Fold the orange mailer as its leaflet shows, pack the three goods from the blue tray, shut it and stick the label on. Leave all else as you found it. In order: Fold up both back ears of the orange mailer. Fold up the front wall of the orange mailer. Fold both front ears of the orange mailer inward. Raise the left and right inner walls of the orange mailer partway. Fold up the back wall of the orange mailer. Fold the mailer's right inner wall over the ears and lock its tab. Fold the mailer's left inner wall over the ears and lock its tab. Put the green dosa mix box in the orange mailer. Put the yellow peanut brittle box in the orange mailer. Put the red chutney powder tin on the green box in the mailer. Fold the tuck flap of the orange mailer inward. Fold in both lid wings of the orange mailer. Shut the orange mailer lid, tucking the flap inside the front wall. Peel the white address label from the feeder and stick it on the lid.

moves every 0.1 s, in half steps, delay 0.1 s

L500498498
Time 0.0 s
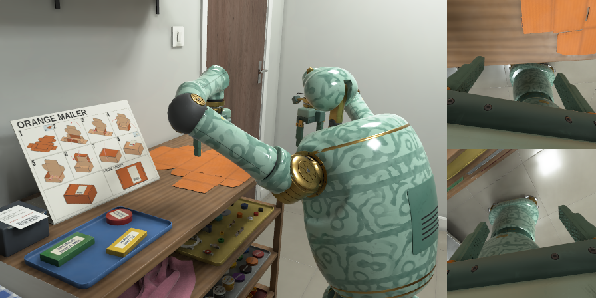C517 R581596591499600500570500571110e627562643 L497593545501600500570500571110e485546474

R502496498 L502496498
R502488498e505486495 L502486498e504488499
R503476496e511472492 L504476499e508476497
R505466497502500502500e516462488 L505464497502500502500e511464495
R505456497e518454484 L503456496e513456494
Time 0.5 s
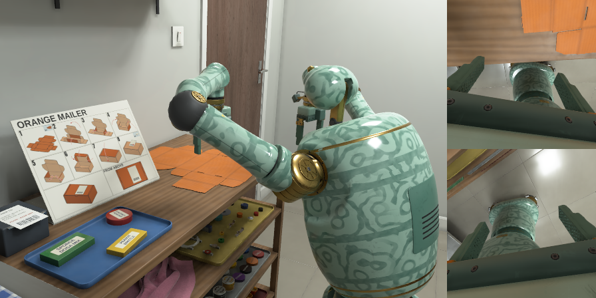C517 R581593590499600500570500571110e628559642 L497590544501600500570500571110e486544474

R502448498e521446483 L502448498e517448494
R502442498e521442481 L502442498e519446497
R500446500e519444482 L502446500e517450496
R500450498e517448482 L502450498e515452496
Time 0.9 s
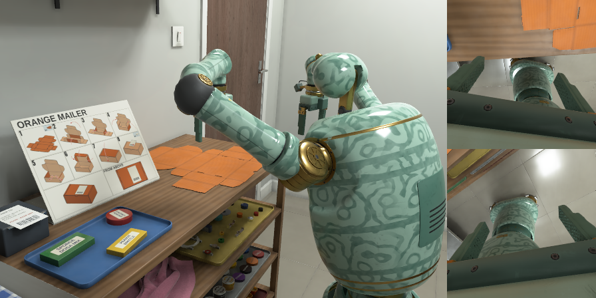C517 R582583590499600501570500571110e632548639 L497580544500600500570500571110e489534473

R502456498e516452484 L500456498e515454496
R502456500e514454486 L500456500e514456498
R500458500e514454486 L502456500e512458498
R500460498e512456486 L502460500e510460497
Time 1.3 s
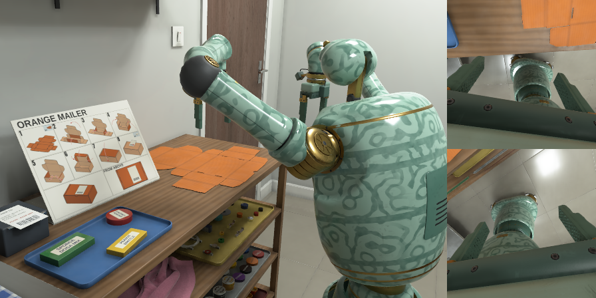C517 R582573590499600501570500571110e636538635 L497570544500600500570500571110e492524473

R502458498e512454486 L500458498e512458498
R502456500e514454486 L500456500e512456498
R500456500e512452486 L502454500e512456498
R500458500e512452486 L500458500e512456498
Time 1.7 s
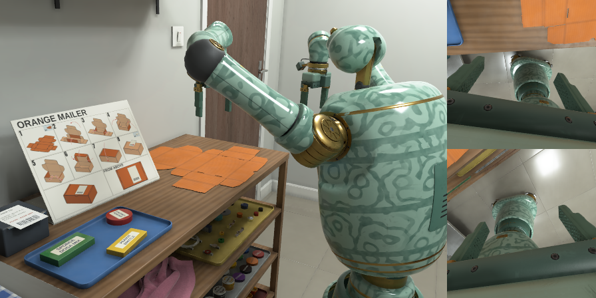C517 R582565590499600501570500571110e638528632 L497561544500600500570500571110e495515473

R500458498e512454488 L500458498e512458498
R500458500e510456487 L500460500e510460497
R500458500e510454487 L502458500e510458499
R502456500e512452488 L500456500e512456500
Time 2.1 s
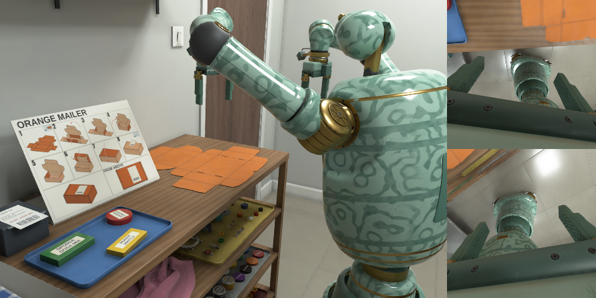C517 R581556590499600501570500571110e641518630 L497552544500600500570500571110e497506473

R502458500e510452487 L500456500e512456500
R500456500e510452487 L500456500e512458502
R498458500e508454487 L500458500e510460501
R500460500e508456489 L500462500e510462501
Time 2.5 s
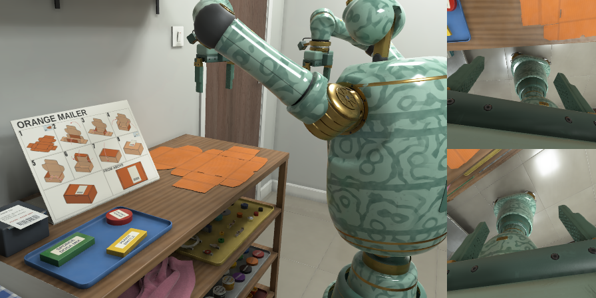C517 R581547590499600501570500571110e643508627 L497543544500600500570500571110e500497473

R500462500500500500500e508458489 L500464500e508462501
R500466500e507458491 L500466500500500500500e508464503
R500474500e505464493 L500472500500500498500e504468503
R500482500e505474495 L500484502e502480502
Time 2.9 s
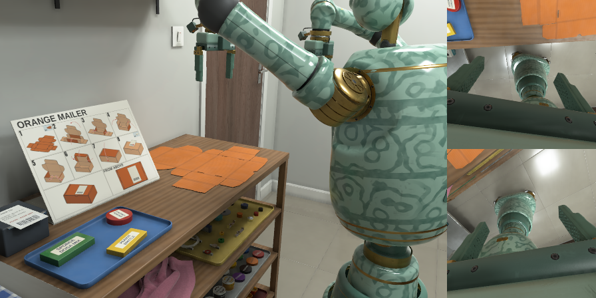C517 R581539590499600501570500571110e644499625 L497536544500600500570500571110e502489473

R500492502498500500500
hold
R500498500500500500500
L500496498
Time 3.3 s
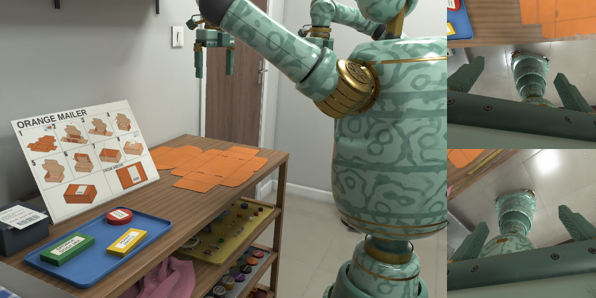C517 R581538591499600500570501571110e645497624 L497534545501600500570499571110e502487474

hold
hold
R500498500 B502498502
B505493506
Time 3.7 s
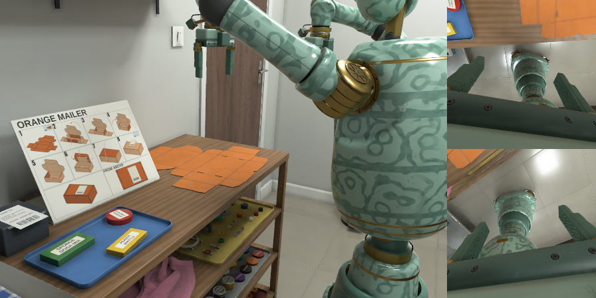C517 R581537591499600500570500571110e645496624 L497534545501600500570499571110e502487473

B509488511
B512483516
B516479520
B519475524
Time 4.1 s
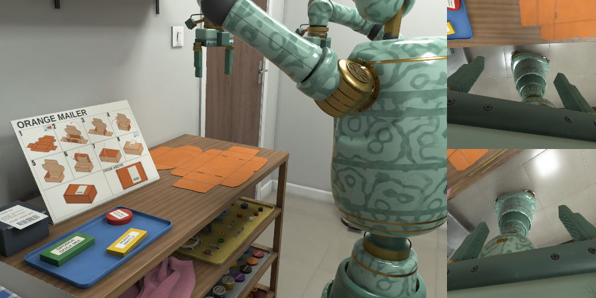C517 R579537595499600500568500573110e642496630 L496534546501600500568499573110e503487475

B522471528
B523468530
B525467531
B527465533
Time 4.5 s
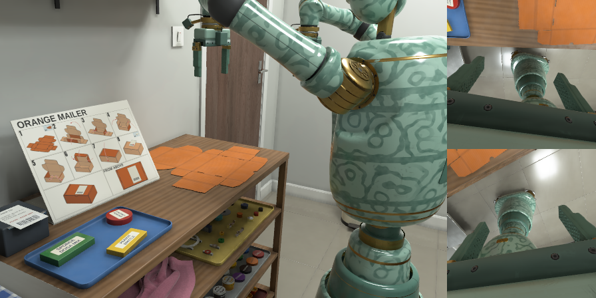C517 R573537605499600500562500578110e634496645 L494534551501600500562499578110e507487480

B527465534
B527464535
B527465534
B525466532
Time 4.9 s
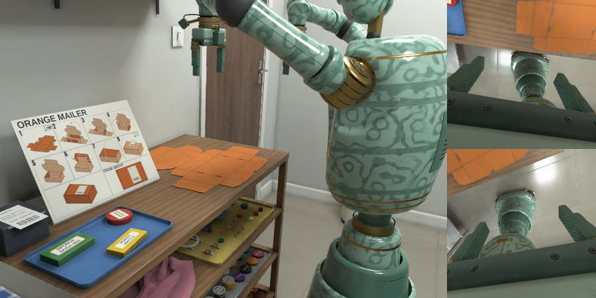C517 R565537618499600500554500584110e621496664 L492534556501600500554499584110e511487487

B524468530
B522471527
B519475524
B515479520
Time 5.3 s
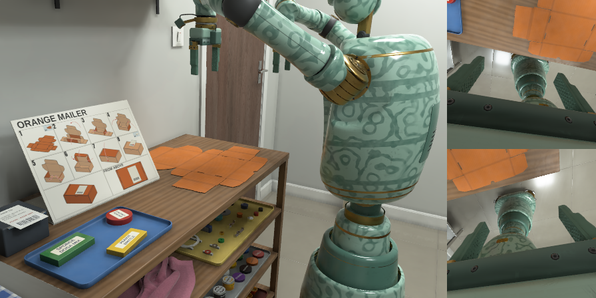C517 R556537630499600500547500588110e608496680 L489534561501600500546499589110e514487494

B512483516
B509487512
B506492507
hold
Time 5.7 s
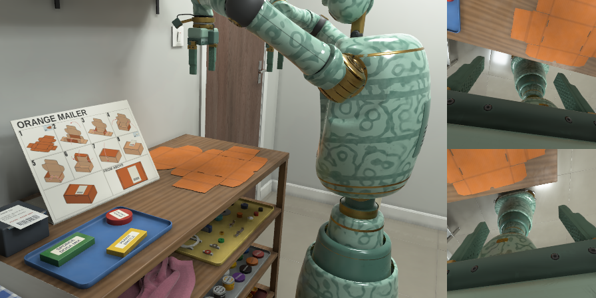C517 R551537635499600500542500591110e600496688 L487534564501600500542499591110e516487498

hold
hold
hold
hold
